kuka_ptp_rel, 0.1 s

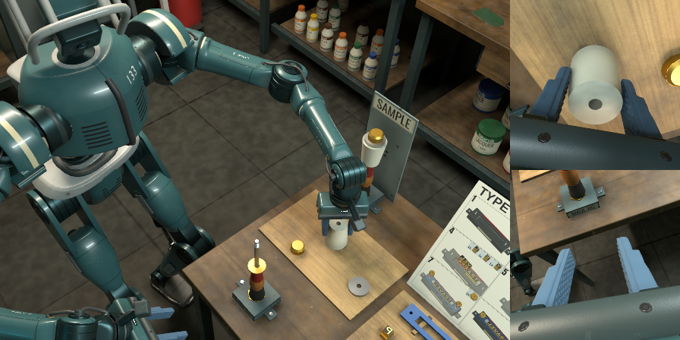R joints 56 64 -52 96 -67 64 -51, 507 -234 164, 24 72 -65, 95 -32 0, 46. L joints 78 28 -81 60 -100 87 -18, 593 220 52, 0 -1 -100, -75 -66 1, 50. Torso joints 380. Base. Camera 930 -503 1168, -41 50 -76, 77 63 0

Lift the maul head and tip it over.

R: PTP_REL {A1 0.42, A2 -0.47, A3 0.03, A4 -0.12, A5 0.08, A6 0.26, A7 0.68}
L: PTP_REL {A1 0.45, A2 0.05, A3 0.10, A4 0.45, A5 0.15, A6 0.54, A7 0.37}
L: GRIP(40.6)
